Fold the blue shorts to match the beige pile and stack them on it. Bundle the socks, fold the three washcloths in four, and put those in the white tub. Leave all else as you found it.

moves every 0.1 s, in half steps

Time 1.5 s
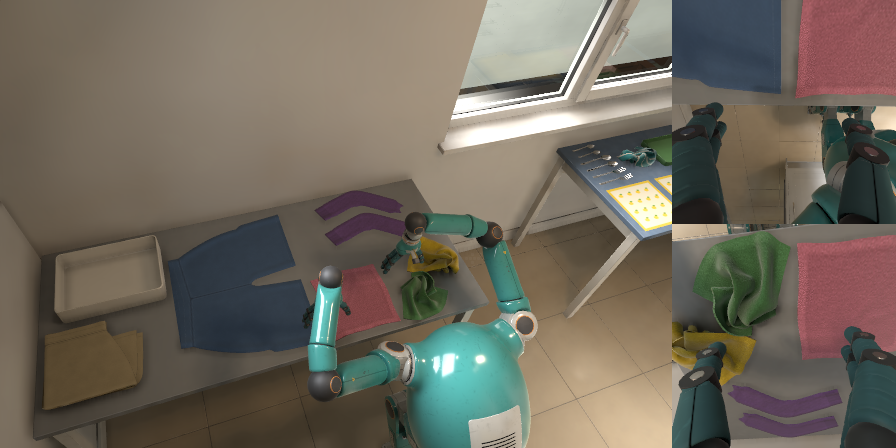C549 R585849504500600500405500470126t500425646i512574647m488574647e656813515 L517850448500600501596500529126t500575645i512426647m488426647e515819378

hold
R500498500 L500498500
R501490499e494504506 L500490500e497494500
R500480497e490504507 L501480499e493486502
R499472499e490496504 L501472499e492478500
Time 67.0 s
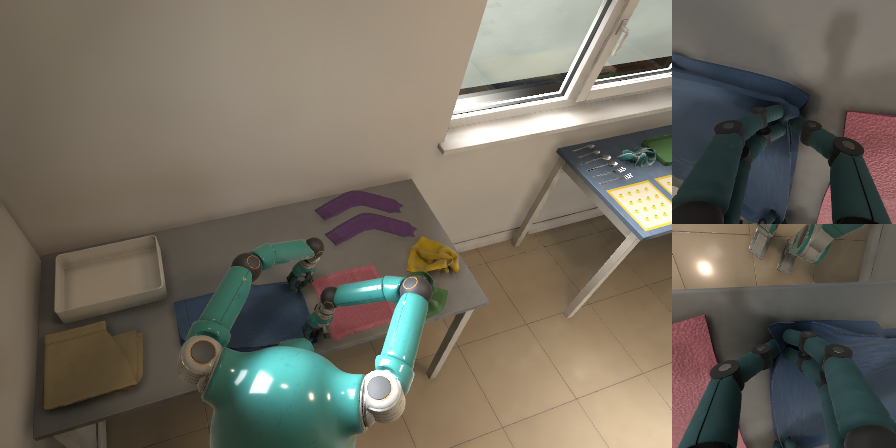C549 R504887449476597491409474467000t500489646i512507647m488505648e579789437 L490887500476597491591525533005t500516646i512492647m488495648e453801459

R498506500500500500500i500494500m500497499 Lt500470484i500523488m500521487
R500506500t500508497i500494497m500492496 Lt500470483i500523488m500522487
Rt500520491i500486492m500484492
Rt500529484i500479487m500477487
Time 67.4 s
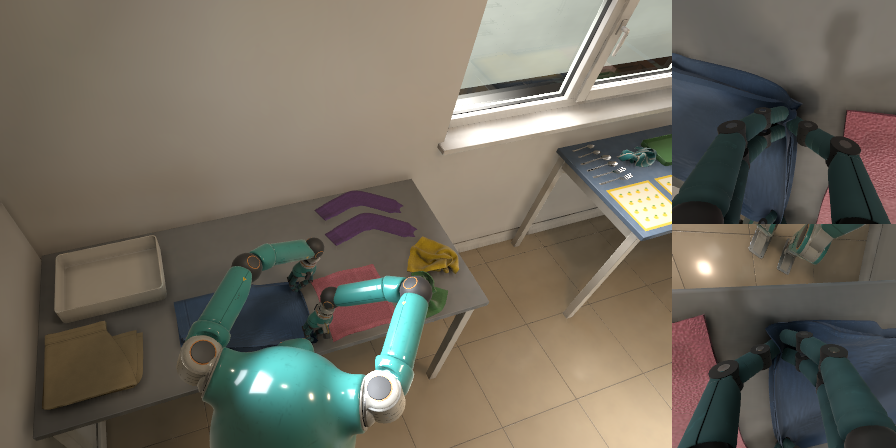C549 R504887449475597491409474467000t500489645i512503647m488503647e579789437 L490887500476597491591525533000t500511645i512497645m488497646e453801459

Rt500529482i500479487m500476485
hold
hold
R499496498m500476486 L494496501
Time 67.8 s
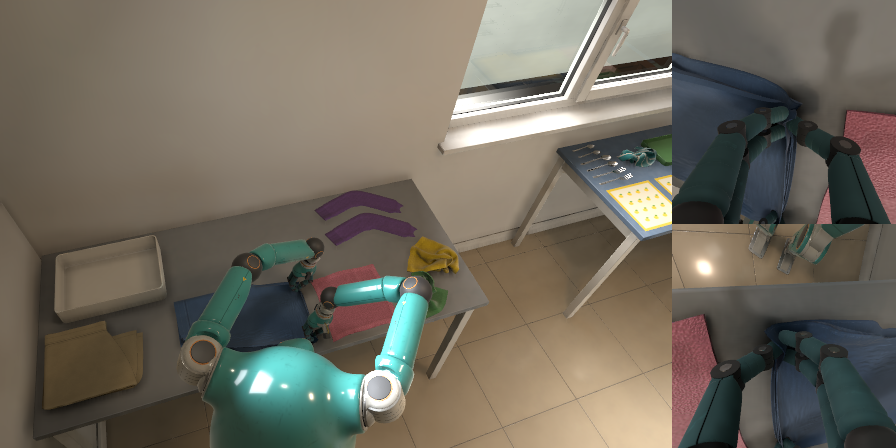C549 R504887449475597491409474467000t500492644i512502646m488502647e579789437 L490887499476597491591525533000t500511644i512497645m488497646e453801459

R497486497500500498500 L490486500500500498500
R493476496501500496500 L486474499
R491466496501500494500 L484464496503500497500
R487460495501500494500e481462502 L483460494504498493500
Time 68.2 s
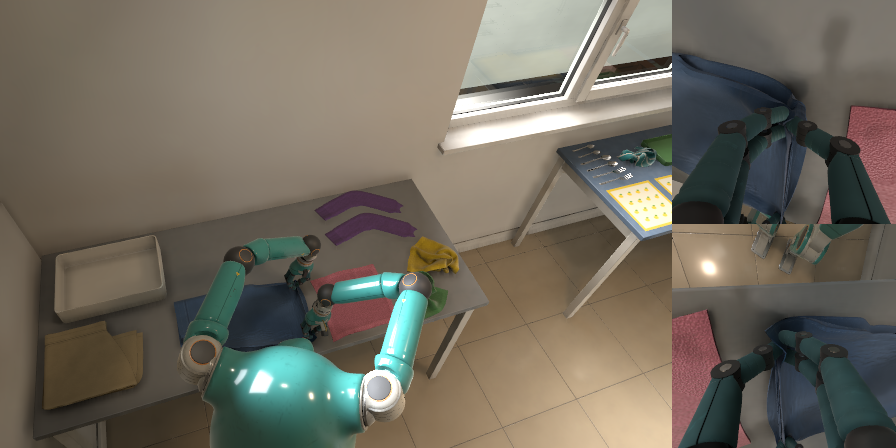C549 R502881449478597493409477466000t500492644i512502646m488502647e577785437 L487881499478597493591523533000t500511644i512497645m488497646e447795461

R485458494502500492500t500526484 L479458493502498492500
R481458493502500490500 L475456492502500490500
R480458491502500490500 L474458490502500490500e445452499
R478458491502500490500 L473456492502500490500
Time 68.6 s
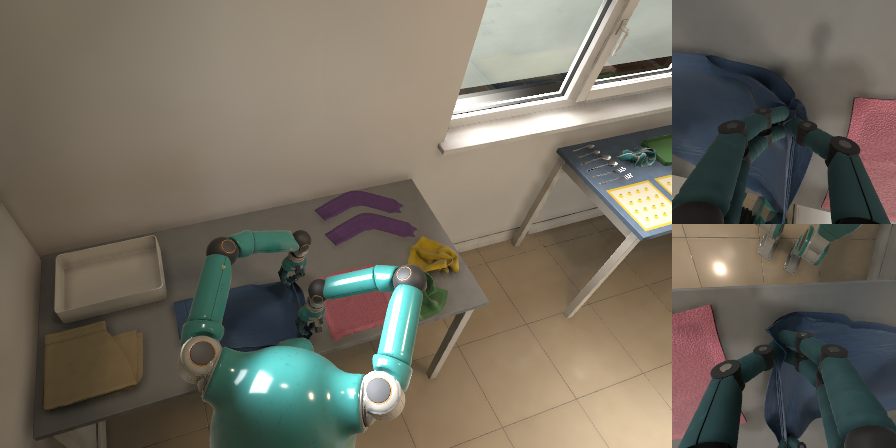C549 R498871448485599495407484466000t500492644i512502646m488502647e572777438 L482872497485599495593516534000t500511644i512497645m488497645e436786461

R477460492504500491500 L474458490502500490500
R475462492504500491500 L472460489502498490500
R472462489502500490500 L469460491503498488500
R470462489502500490500 L467460490503500488500
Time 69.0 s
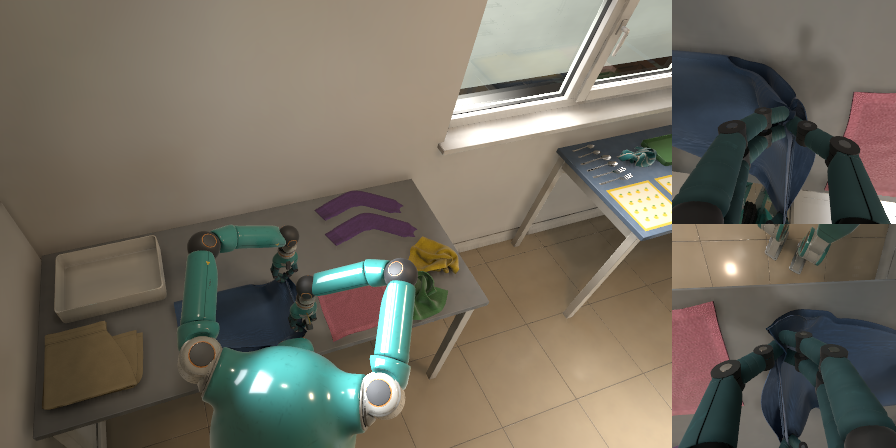C549 R493863445492600497407492465000t500492644i512502646m488502647e564770438 L476863495493600497593508535000t500510644i512497645m488497645e424778460

R470464489502500490500e457468498 L466464488504500491500
R472468489502500492500e458470496 L470468489504500493500
R474472490504500493500 L474472490502500492500
R477478492503500495500 L477478492501500494500
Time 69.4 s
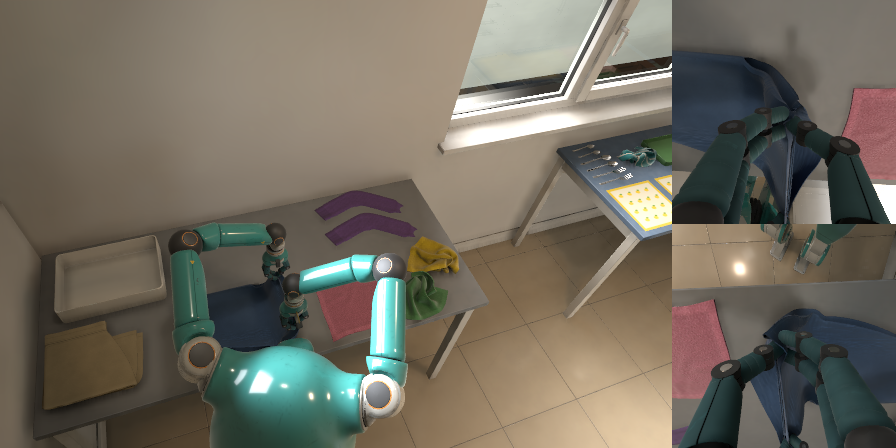C549 R487856443498600500406499465000t500493644i512502646m488502647e555764437 L470856492499600500594501535000t500510644i512497645m488498645e412772456

R483486494501500496500 L481486493501500496500
R491492496 L490492498
hold
hold
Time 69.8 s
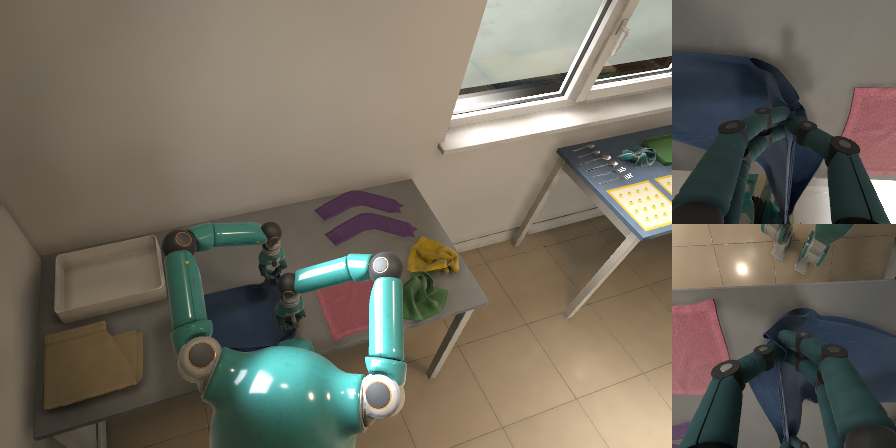C549 R486855443500600500406500465000t500493644i512502646m488502647e553762437 L468855492500600500594500535000t500510644i512497645m488498645e408771455

hold
hold
hold
hold
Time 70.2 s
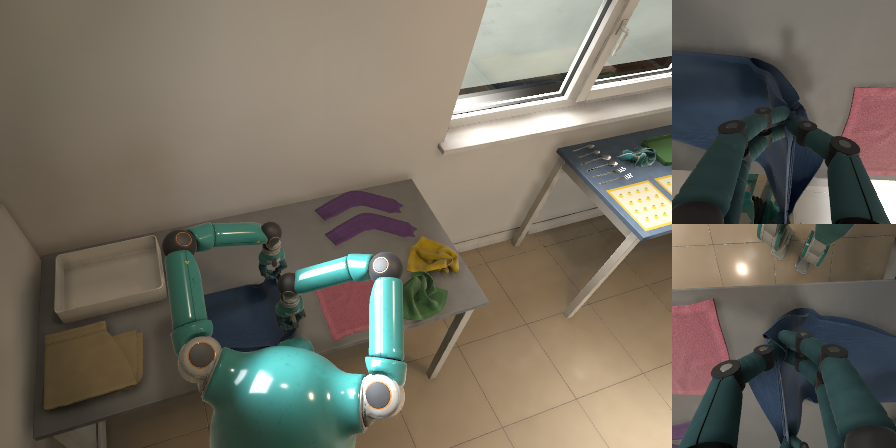C549 R486855443500600500406500465000t500493644i512502646m488502647e553762437 L468855492500600500594500535000t500510644i512497645m488498645e409771455

hold
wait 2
B499502500
B496507500
B492514500
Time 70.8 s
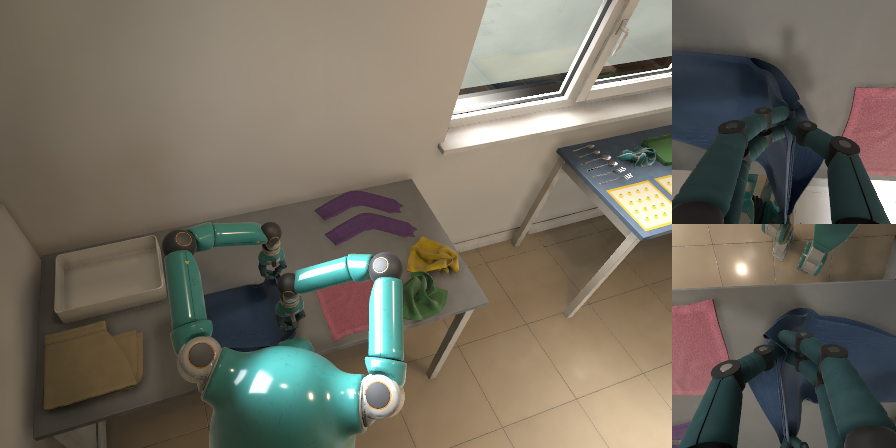C549 R485855442499600500406499465000t500493644i512502646m488502647e551762436 L468855492499600500594500535000t500510644i512497645m488498645e407771454

B489520500
B486525500
B484530500
B482533500
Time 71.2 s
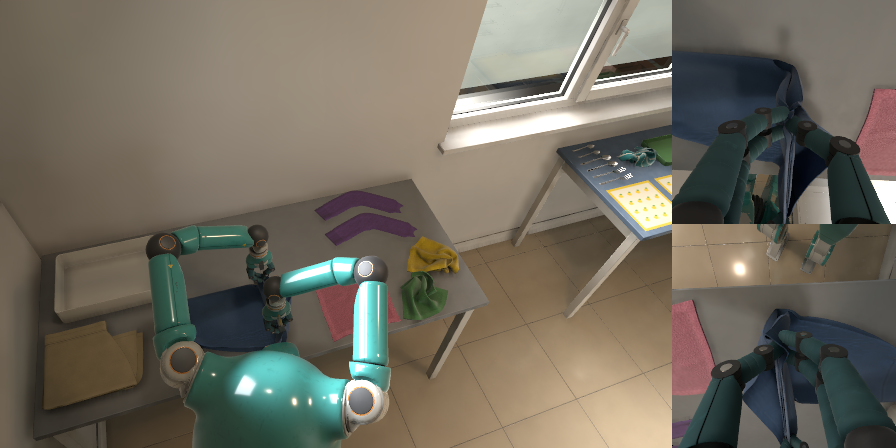C549 R473855438499600500406499465000t500493644i512502646m488502647e540762432 L456855488500600500594500535000t500510644i512497645m488498645e396771450

B481534500
B481534500
B481534500
B483532500
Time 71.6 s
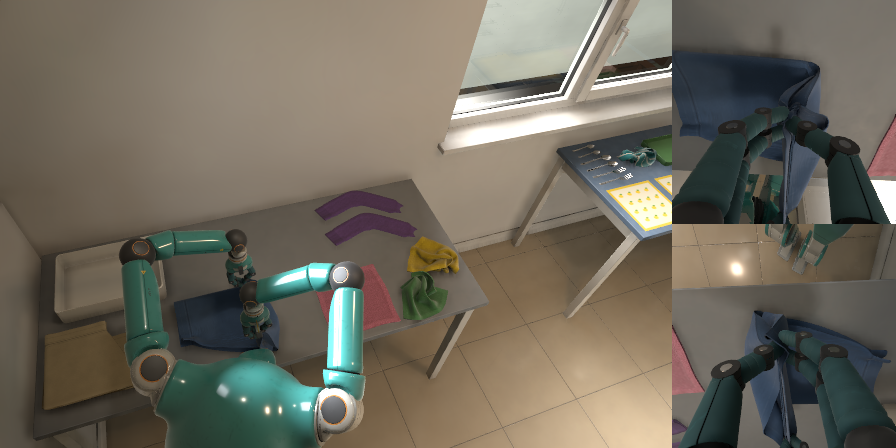C549 R459855433500600500406500465000t500493644i512502646m488502647e524762427 L442855482500600500594500535000t500510644i512497645m488498645e380771445

B485528500
B487524500
B490519500
B493512500
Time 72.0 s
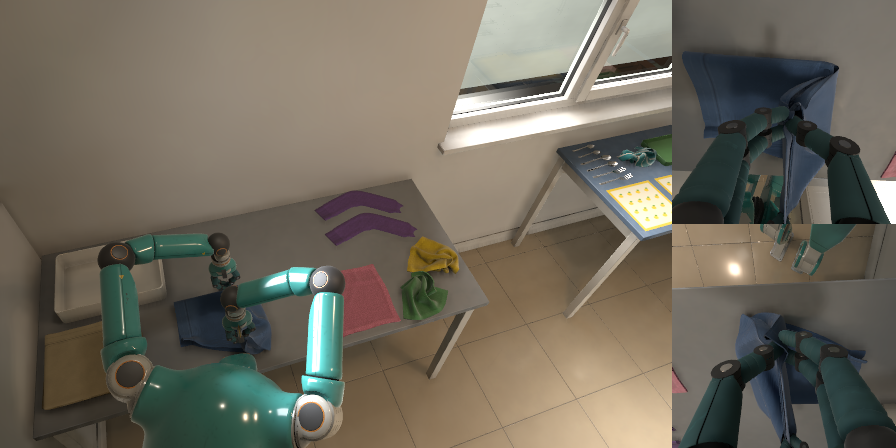C549 R445855428500600500406500465000t500493644i512502646m488502647e513763423 L428855478500600500594500535000t500510644i512497645m488498645e369771441

B496506500
hold
hold
hold
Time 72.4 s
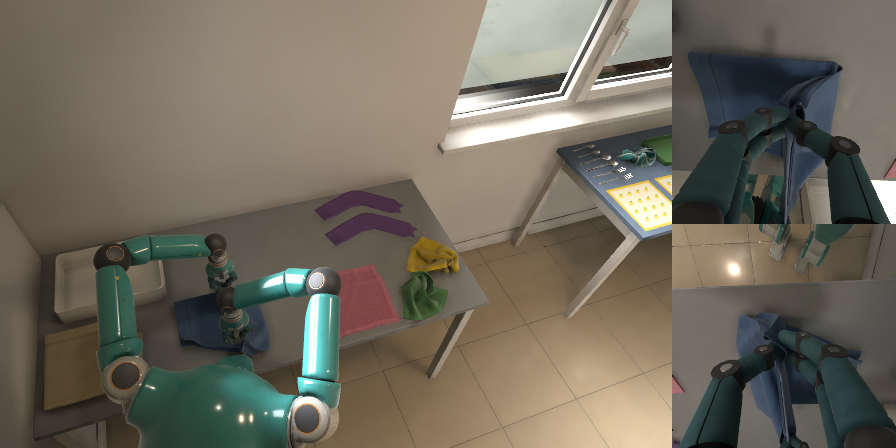C549 R444855428500600500406500465000t500493644i512502646m488502647e511762422 L427855477500600500594500535000t500510644i512498645m488498645e367771440

hold
hold
R495504497500500498500 L493504496500500498500
R487510495501500494500 L487510495501500494500
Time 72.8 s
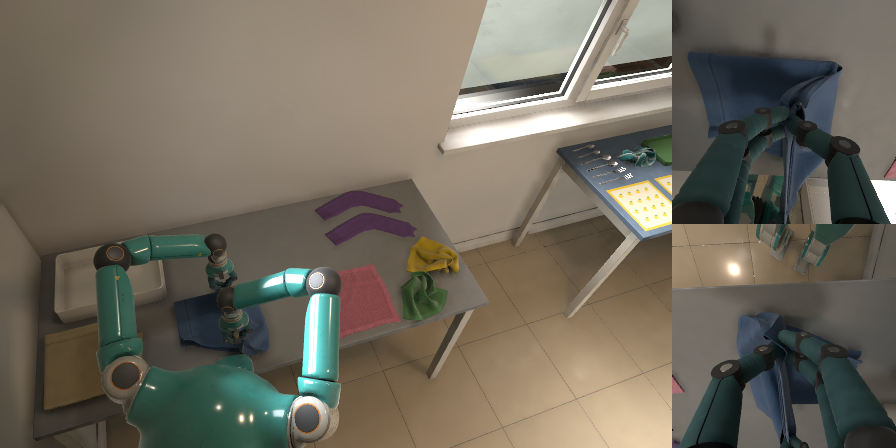C549 R444855428500600500406500465000t500493644i512502646m488502647e510763422 L426855477500600500594500534000t500510644i512498645m488498645e366771440

R479514493504500493500 L479516493502500492500
R474516490504500491500 L474518490504500491500
R472520489505500489500 L470522487505500489500
R470524489505500487500 L468524486503500486500
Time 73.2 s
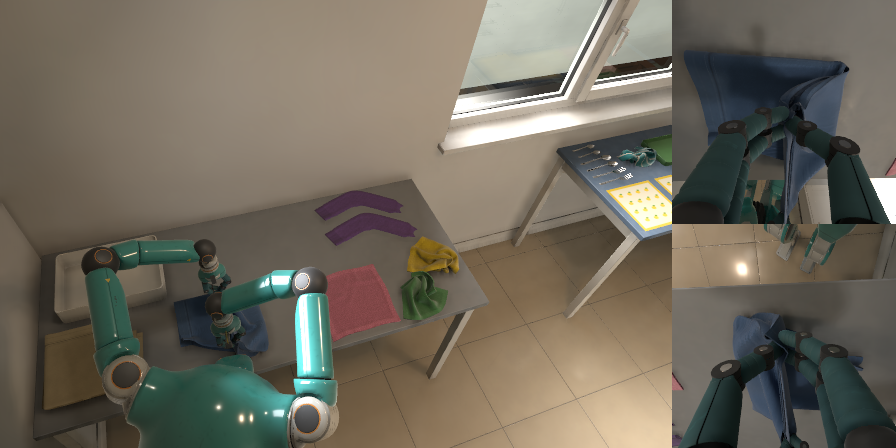C549 R439859426507600503407508465000t500493644i512502646m488502647e500764422 L421859475507600503594492534000t500510644i512498645m488498645e358773437

R468526488505500487500 L468526488503500486500
R468528488505500487500 L470528489505500487500
R472528489505500487500 L470530487505500489500
R472528489505502489500 L470530487503500488500
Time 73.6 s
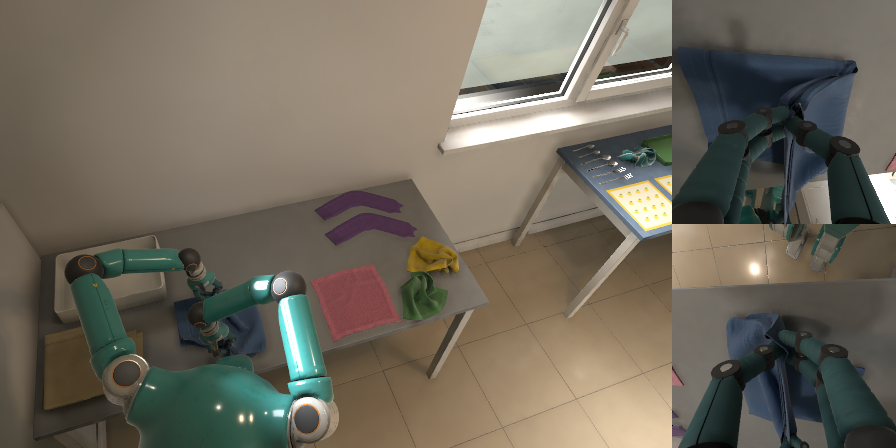C549 R432865423517598506408518466000t500493644i512502646m488502647e486768421 L415865472516598506592482534000t500510644i512498645m488498645e348776432

R473530492505500489500e442520486 L472530489503500488500
R473532492505500489500e444522485 L472532489505500489500
R473532492504500491500e448526484 L474532490505500489500
R476532490502500490500 L474532490503500488500
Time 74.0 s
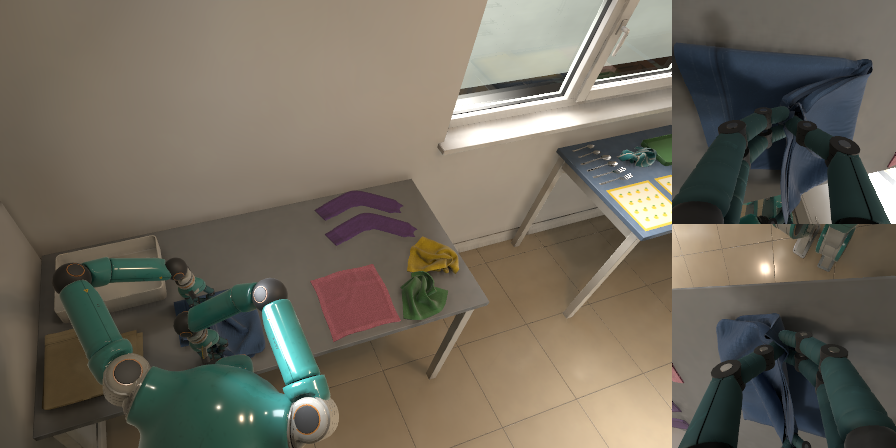C549 R427872421525596509410527467000t500493644i512502646m488502647e474774418 L409872470525596509590474533000t500510644i512498645m488498645e341780427

R477534492504500491500 L476534490502500490500
R477534492504500491500 L476536490502500490500
R479532493504500493500 L479532493504500491500
R483528494504500493500 L481528493504500493500
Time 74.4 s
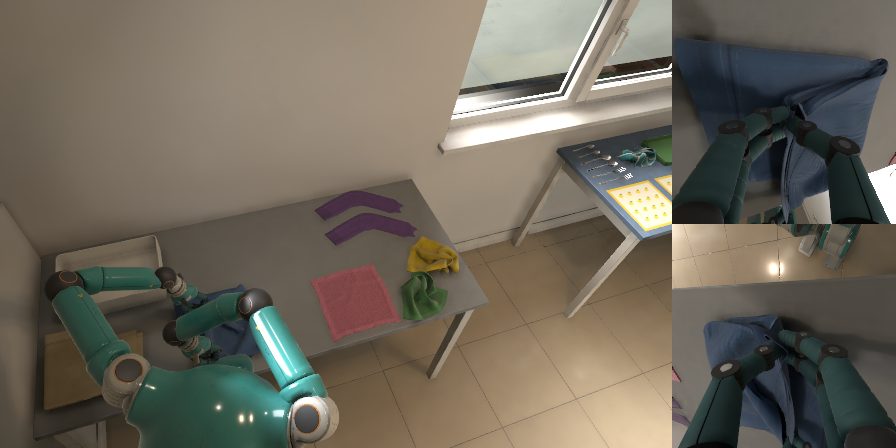C549 R422879420532594511412534468000t500493644i512502646m488502647e465781414 L404879469532594512588466533000t500510644i512498645m488498645e336783423

R486524497503500495500 L487524495501500494500
R490518498503500497500 L490518498501500494500
R496510499 L494510499
R499504498500500498500
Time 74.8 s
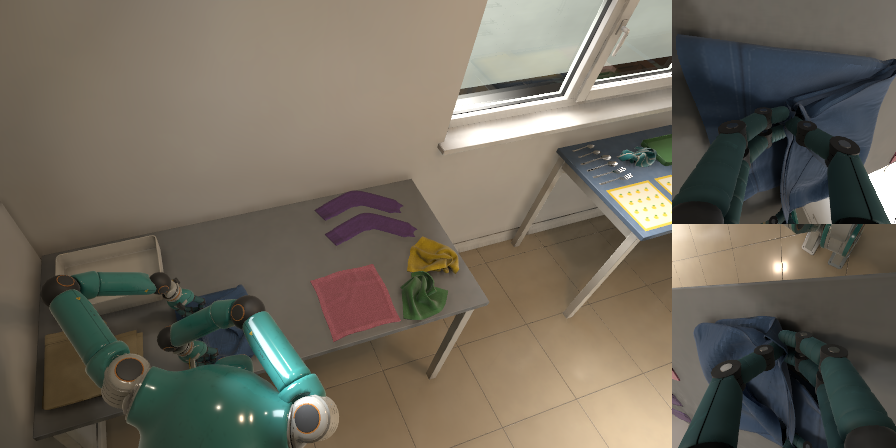C549 R420883419535593513413537468000t500493644i512502646m488502647e461785412 L402883468535593513587462532000t500510644i512498645m488498645e334786422

R500500500
hold
hold
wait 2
R498500500497500503500t500521487i500484490m500481488 L498500500499500504500t500478487i500515492m500516491
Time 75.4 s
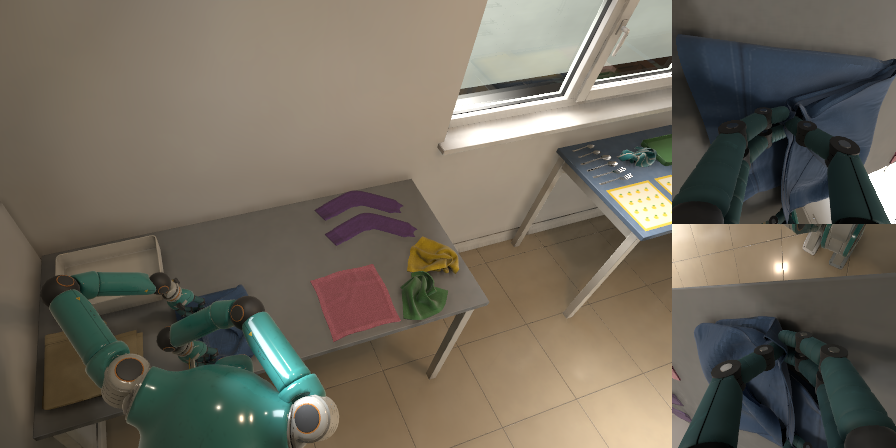C549 R420883419535593513413538468000t500493644i512502646m488502647e461786412 L402883468535593513587462532000t500510644i512498645m488498645e334786422

R496500499496500507500t500504496i500501497m500499496 L496498499498500508500t500494495i500498498m500499498
R496500499496500509500t500483501i500520501m500520500 L494498499496500509500t500513500i500479501m500479501
R494500499497500512500t500475502i500524501m500522500 L494496499495500511500t500521502i500476502m500476502
R490500498494500515500t500476503i500525502m500527501 L492498498494500515500t500523503i500476502m500475502
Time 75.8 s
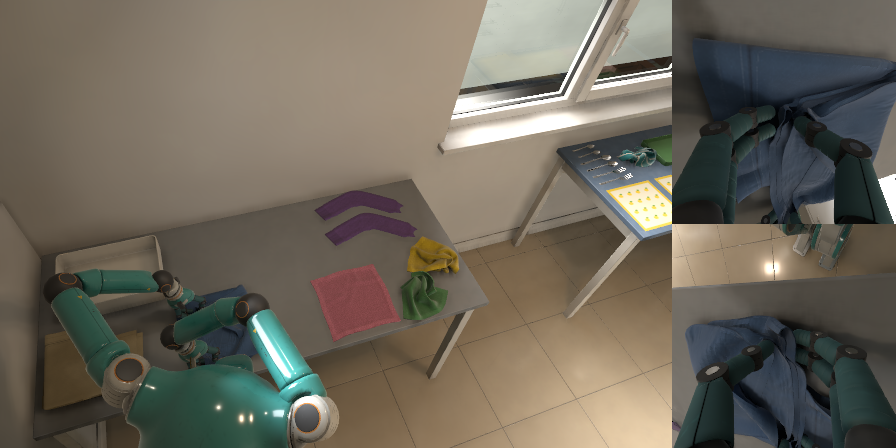C549 R419883419528596510410530467027t500476645i512521646m488519646e464785414 L400883467528596510590470533028t500524645i512479646m488479646e335785423

R490500498494500517500t500488501i500514500m500515500e521490513 L492498498494500517500t500512502i500487501m500486501
R491500496494500517500i500506500m500507500 L490500498494500517500t500504500m500494500e521488517
R489502495494500517500 L488500497494500517500i500499500
R487502495494500517500 L488500497494500517500t500499500
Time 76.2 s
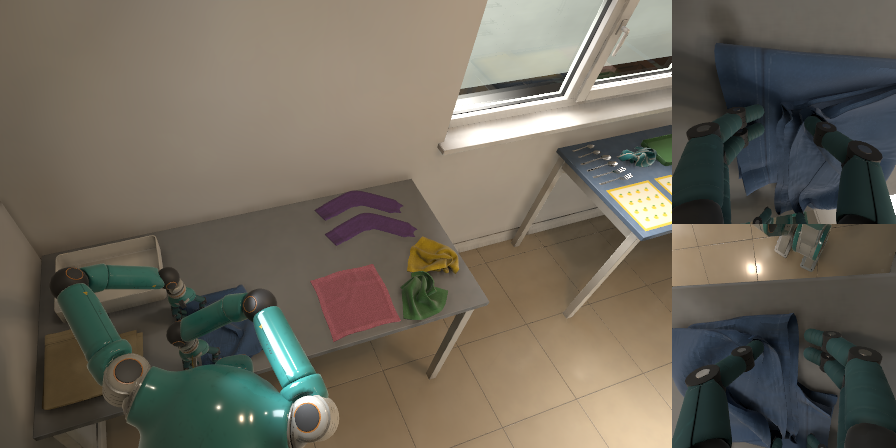C549 R416883418515599505407516466044t500469645i512530646m488530646e468783417 L398883467515599506592484534045t500532645i512470647m488470647e339782426

R487504495494500517500 L487502495494500517500
R486504497494500517500 L487502495494500517500
R487502495494498515500 L489500495494500517500
R489498495495500513500 L488498497495500513500
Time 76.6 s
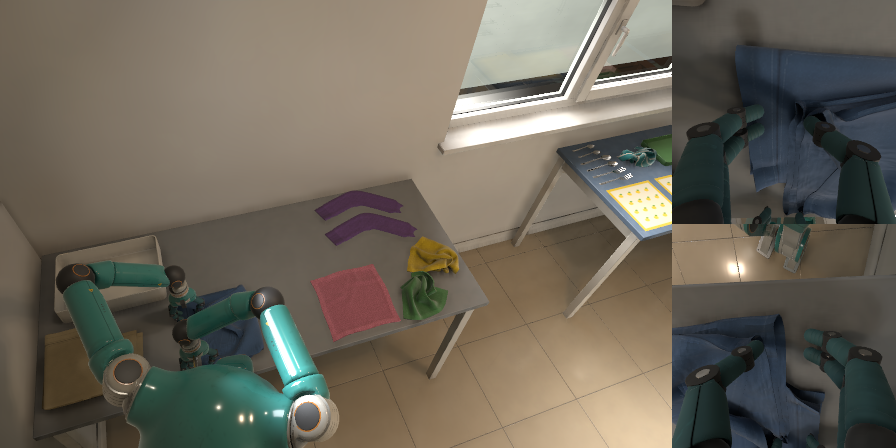C549 R413884416504600501406504465044t500469645i512530646m488530646e473785419 L395883465503600501594497535044t500531646i512470647m488470647e342782429

R488494497496500509500 L490494498498500510500
R488490497 L491492496499500506500
R492486500 L493488496
R494482501 L495486497
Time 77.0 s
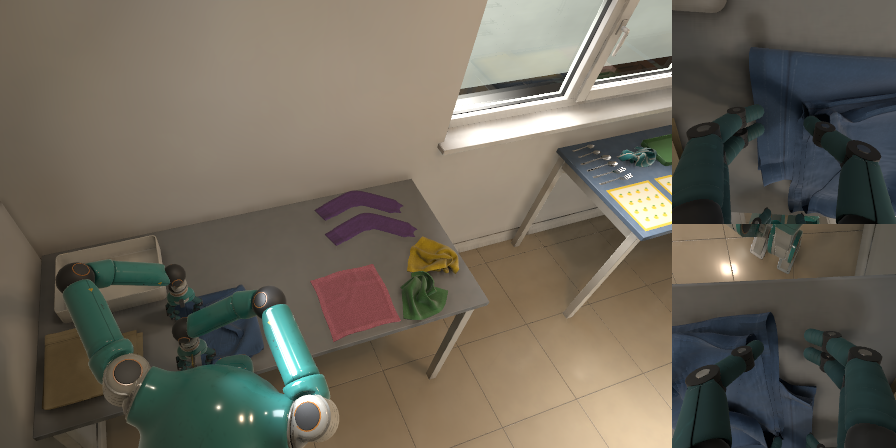C549 R411882416501600500406500465044t500469645i512530646m488530646e474784420 L393881465500600500594500535044t500531646i512470647m488470647e343781429

R496480501 L497484497
R497480503 L498484500
R499482504 L500484500
R501482506 L502484500
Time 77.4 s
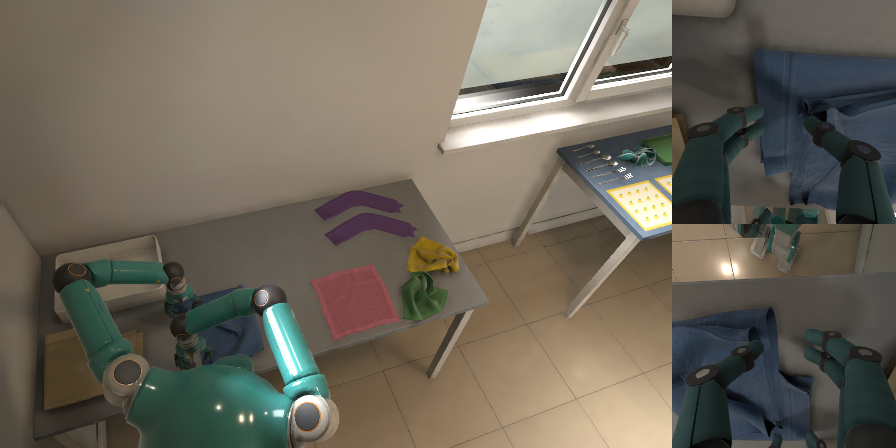C549 R410877417501600500406501465044t500469645i512530646m488530646e475782420 L392877464500600500594500535044t500531646i512470647m488470647e342779428

R501482506 L502484500
R502482509 L502484500
R502482509e506484501 L504484501
R504484511e506484501 L503484503
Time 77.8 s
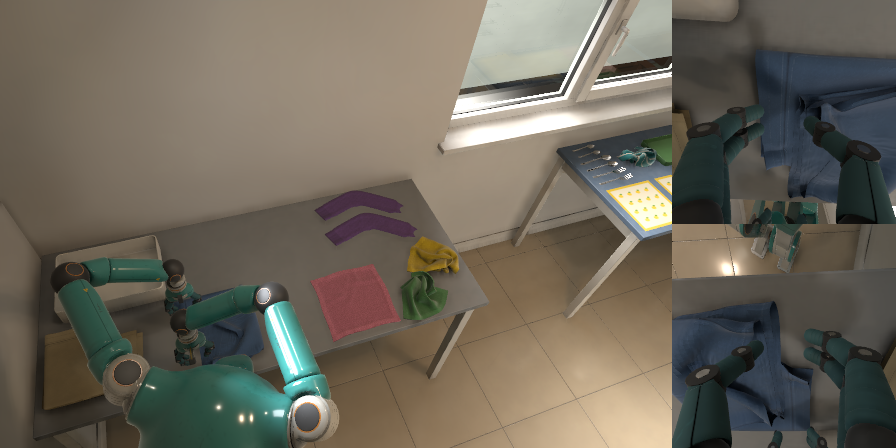C549 R410873418500600500406500465044t500469645i512530646m488530646e476780420 L393874465500600500594500535044t500531646i512470647m488470647e341777427

R504486511e508490502 L503484503
R505484514e510492500 L505484503
R505484514 L508486502
R505486512 L508488502
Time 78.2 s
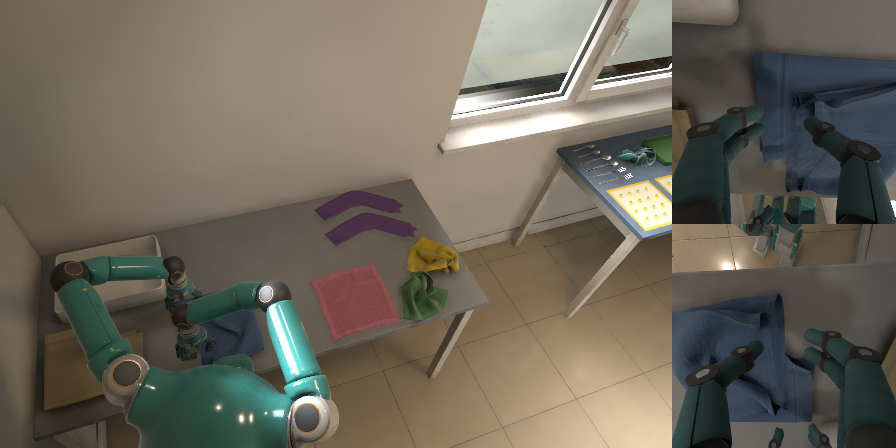C549 R411870421501600500406501465044t500469645i512530646m488530646e478778420 L394870465500600500594500535044t500531646i512470647m488470647e341776427

R507490512 L508488502
R509490514 L507488504
R509490514 L509488504
R509490514 L509488504
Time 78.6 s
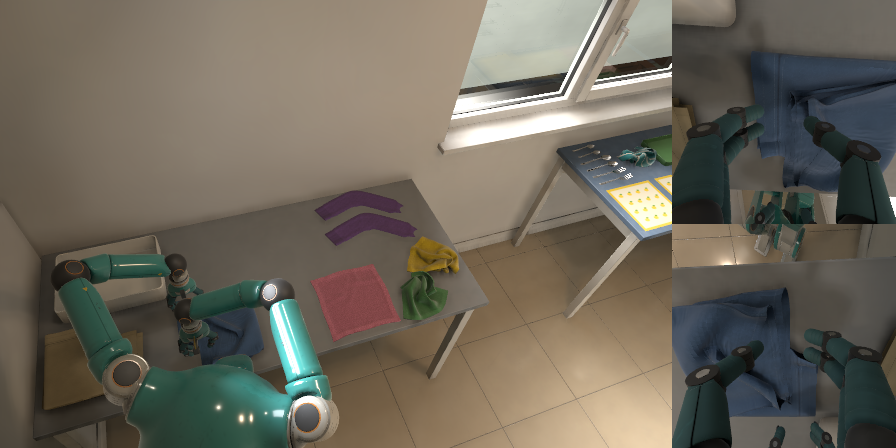C549 R413868424501600500406500465044t500469645i512530646m488530646e480777421 L396868466500600500594500535044t500531646i512470647m488470647e342775427

R509490514 L509488504
R509490514 L509490504
R509490514 L511490505
R509492514 L511490505
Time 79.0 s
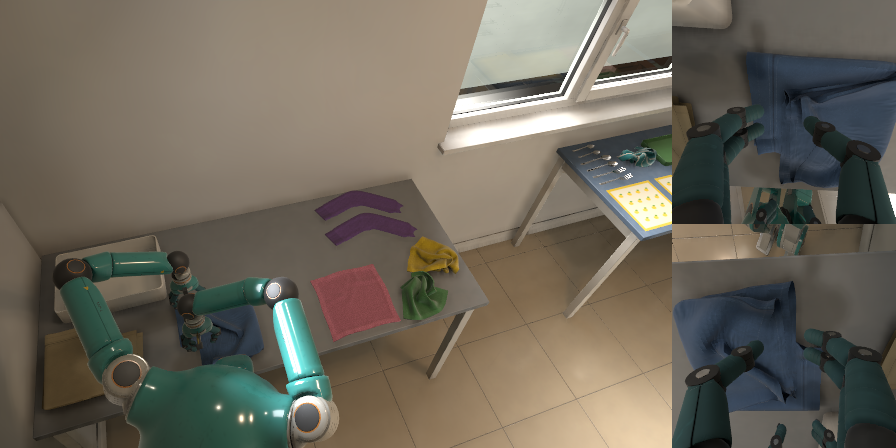C549 R415865427501600500406500465044t500469645i512530646m488530646e483776422 L398866467500600500594500535044t500531646i512470647m488470647e343774428

R509494513 L509492504
R508496508 L506494501
R507496506 L504496501
R503498505
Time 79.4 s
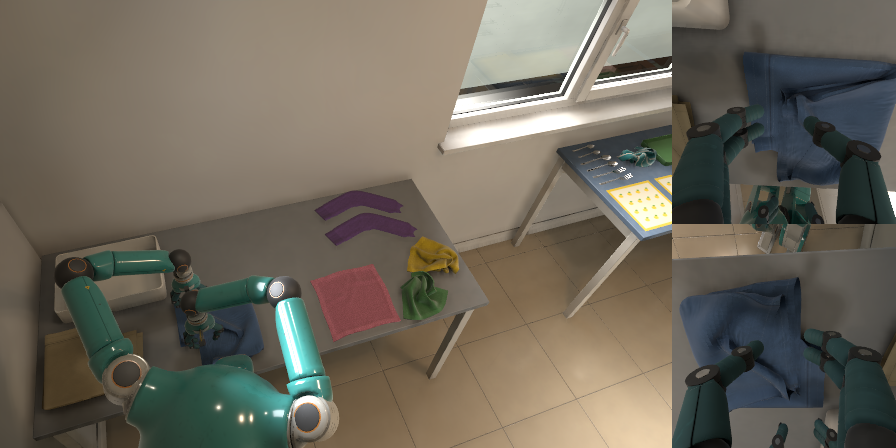C549 R417864429501600500406501465044t500469645i512530646m488530646e485776422 L400864467500600500594500535044t500531646i512470647m488470647e344774429

L502500500
hold
hold
R505502503t500504500i500496500m500496500
R510502509t500511500i500488500m500489500
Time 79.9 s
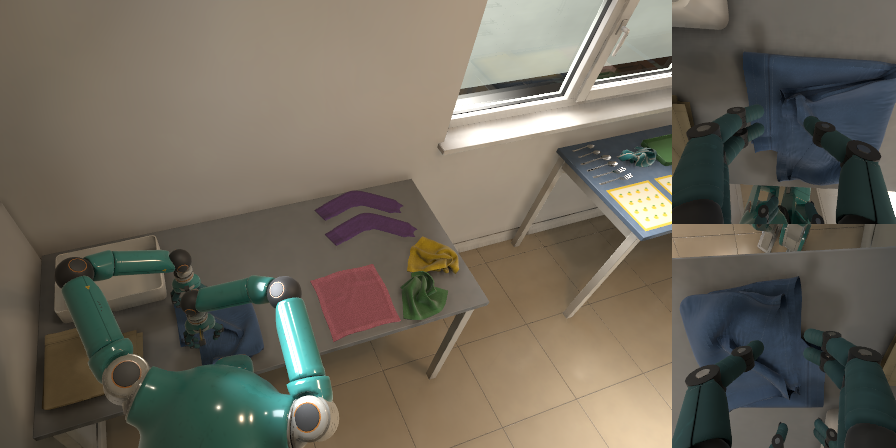C549 R417865430501600500406501465044t500469645i512530646m488530646e485776422 L400864467500600500594500535044t500531646i512470647m488470647e345774429

R515506514t500511500m500489500
R519508517t500511500i500489500m500489500
R522510520t500507498i500495499m500495499e515500506
R524512522t500502500i500498500m500498500e515502506
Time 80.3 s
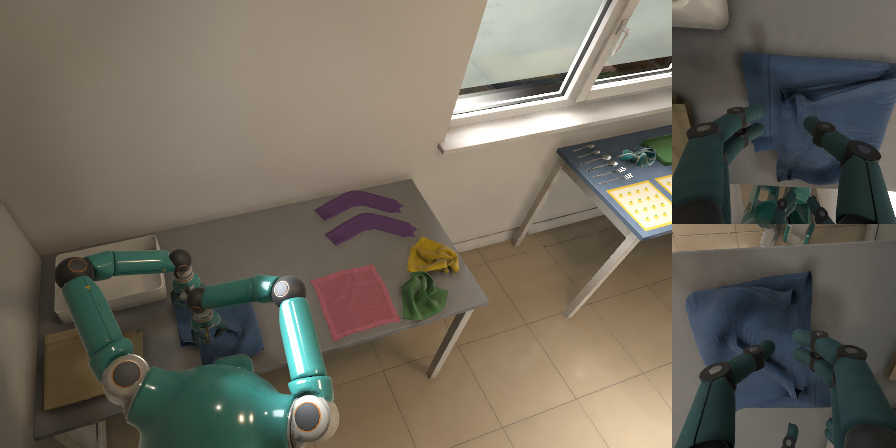C549 R420866433500600500406500465019t500481645i512518646m488518646e488776423 L400864467500600500594500535044t500531646i512470647m488470647e344774429

R522514522t500505499i500496499m500496499e517508506
R522516522t500514495i500488496m500489496e518510504
R522520520t500502500i500498500m500498500e516512504
R520520519t500507497i500493498m500493498e515512506
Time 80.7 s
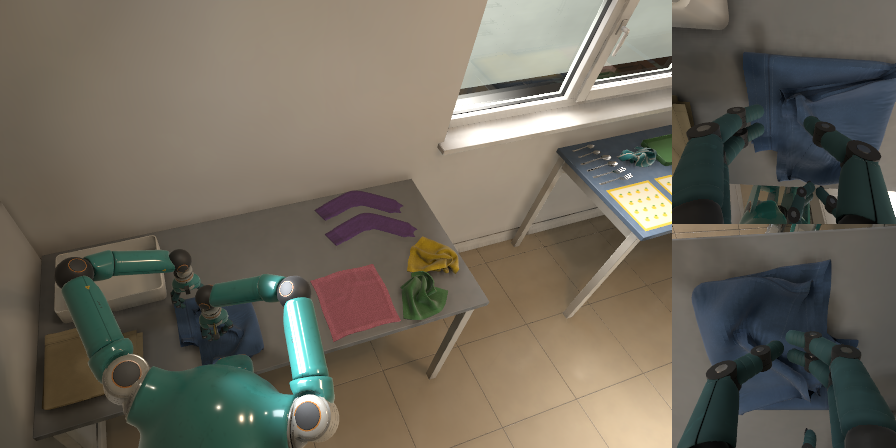C549 R426870438500600500406500465001t500491642i512510644m488510644e492778425 L400864467500600500594500535044t500531646i512470647m488470647e344774429

R519524517t500492503i500505502m500505502e513514505
R519526517i500505502m500504502
R515526516t500493503
R514530511
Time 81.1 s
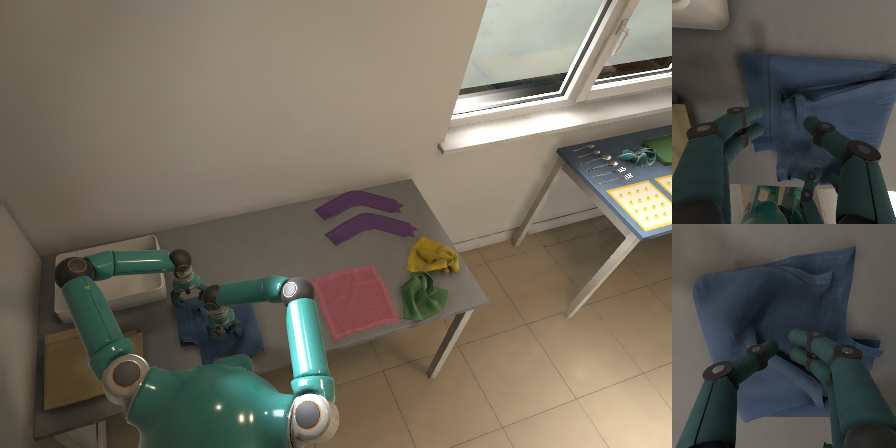C549 R429874441501600500406500465011t500485645i512513646m488513646e494782426 L400864467500600500594500535044t500531646i512470647m488470647e344774429

R510530509
R509532506
R507530504
R503528503
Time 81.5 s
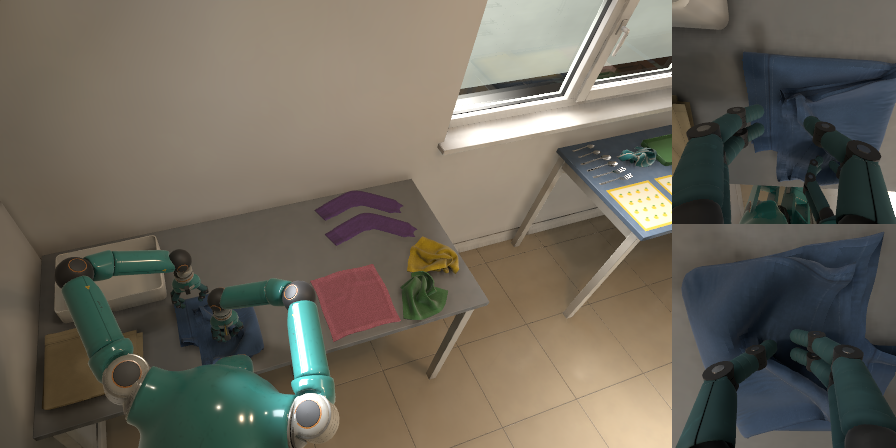C549 R431882443501600500406500465014t500484645i512515647m488514646e495787426 L400864467500600500594500535044t500531646i512470647m488470647e344774429

R501522502
R502518500
R502510500
hold
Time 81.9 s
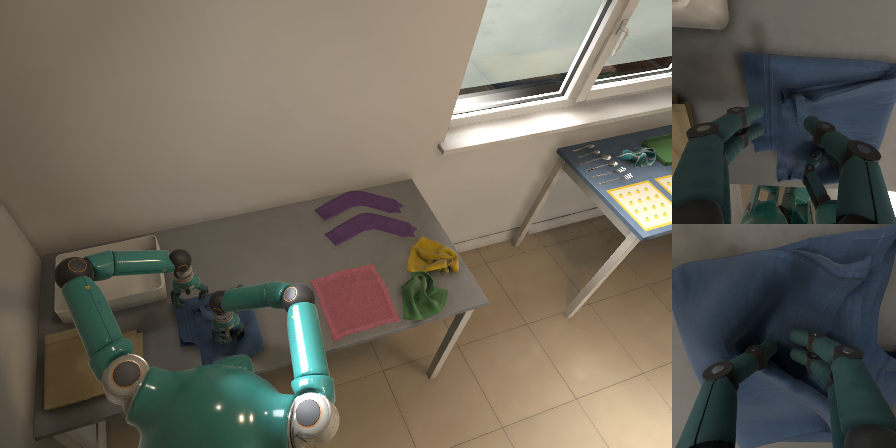C549 R432885443500600500406500465014t500484645i512515647m488514646e494790426 L400864467500600500594500535044t500531646i512470647m488470647e344774429

Rm500501500
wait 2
R498504500
R497506497
R493506494m500501501
R490504489e488496497
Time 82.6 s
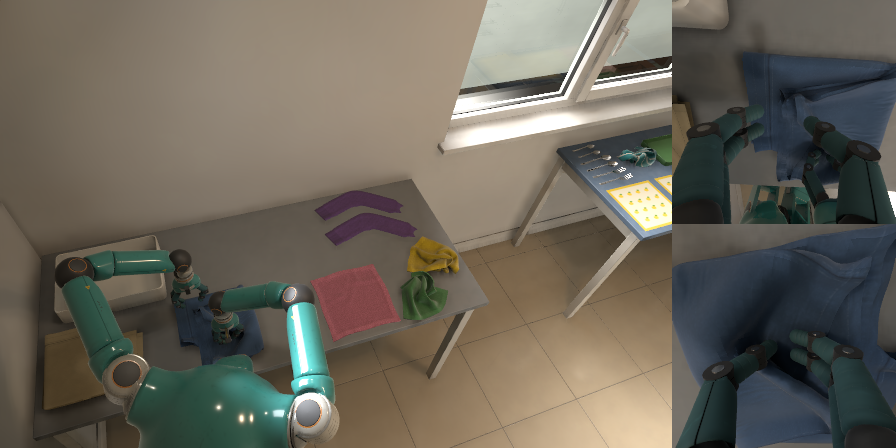C549 R431886443500600500406500466013t500484645i512514646m488514646e494790426 L400864467500600500594500535044t500531646i512470647m488470647e344774429

R487502487
R485502484
R483504484i500502501m500503501
R483504486t500501500
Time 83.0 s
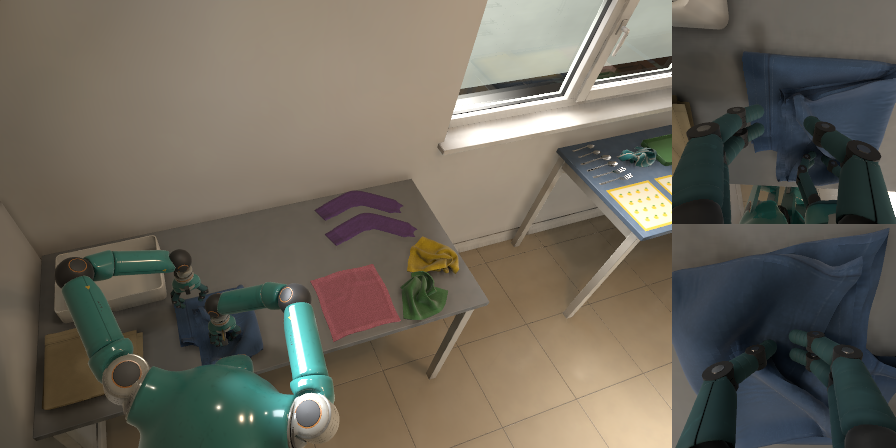C549 R429886441501600500406501465013t500483645i512514646m488514646e491789426 L400865467500600500594500535044t500531646i512470647m488470647e345774429

R483502486i500503501
R483502484
R483504484t500501500i500503501m500504501
R483504484i500503501
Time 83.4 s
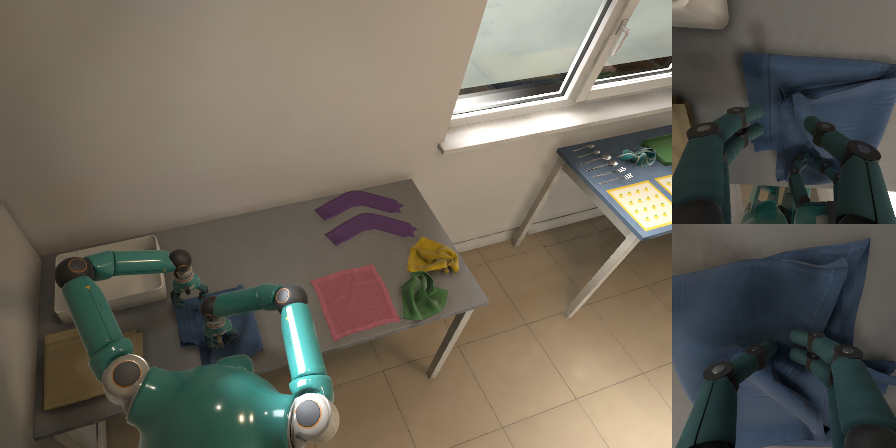C549 R426886438501600500406501466013t500484646i512514646m488514646e489789425 L400865467500600500594500535044t500531646i512470647m488470647e344774429

R483502484
R483502484m500505502
R485504486t500501500
R488504489
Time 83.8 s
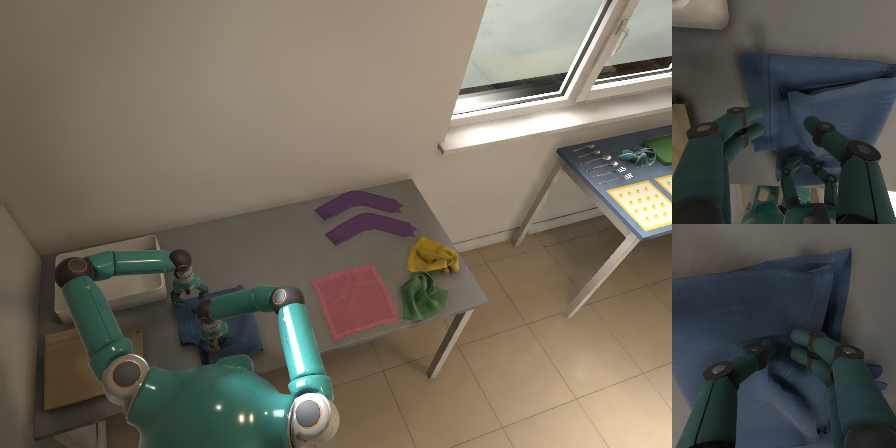C549 R423886435501600500406501465014t500484646i512516647m488514646e487790424 L400864467500600500594500535044t500531646i512470647m488470647e344774429

R490502489
R490504489m500505502
hold
Ri500499500
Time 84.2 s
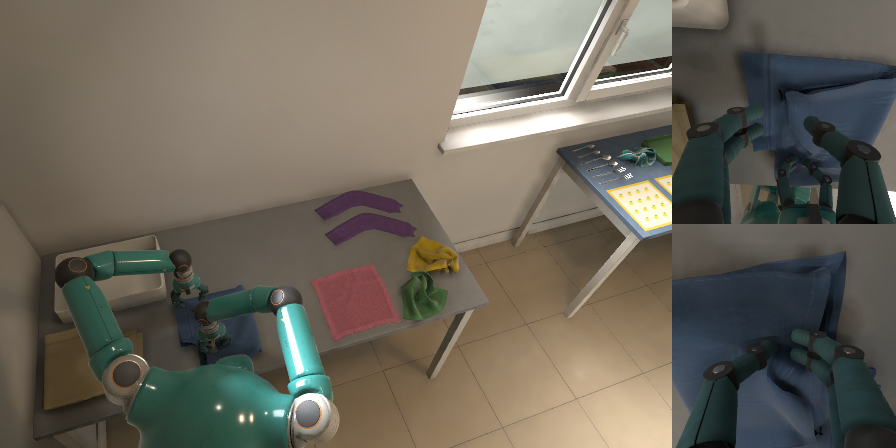C549 R422886434501600500406501466014t500484646i512516647m488515647e485790424 L400864467500600500594500535044t500531646i512470647m488470647e344774429

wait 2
R496502493
R494502490
R493504488
R493504486m500505501
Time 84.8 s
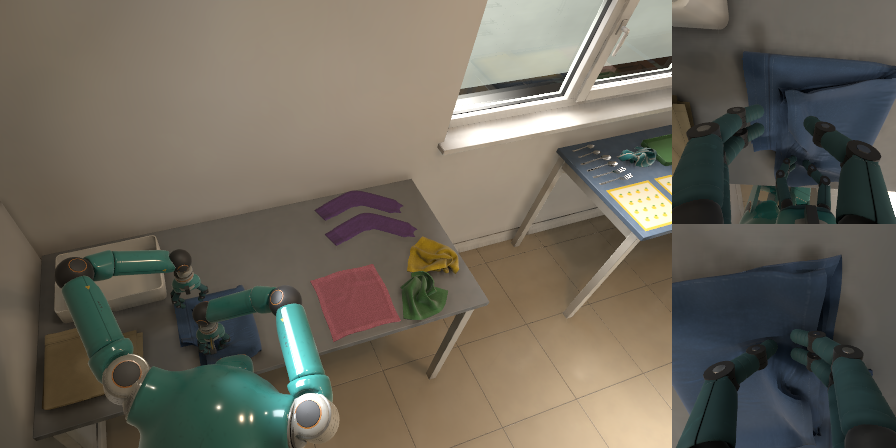C549 R421886433501600500406501466014t500484646i512515647m488515647e485790424 L400864467500600500594500535044t500531646i512470647m488470647e344774429

R492502484
R492502484e490494498
R495498486e492490498
R498492491m500502501
